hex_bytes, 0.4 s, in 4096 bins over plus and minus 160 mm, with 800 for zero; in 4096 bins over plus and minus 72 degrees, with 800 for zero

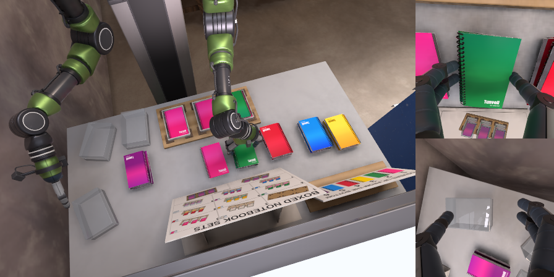R -509 720 154, -19 91 -37, -61 19 77, 102, tips 0 -60 146, 12 59 147, -12 59 146. L 86 848 334, 0 100 0, 98 0 21, 78, tips 0 47 146, 12 -48 147, -12 -48 147. Base. Camera 881, -5 91 40, 100 6 0

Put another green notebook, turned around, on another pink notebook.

80080080080080080030980080080080080080080080080084C7B45EE82E7DA7637F4800800800800800800800800800800800800
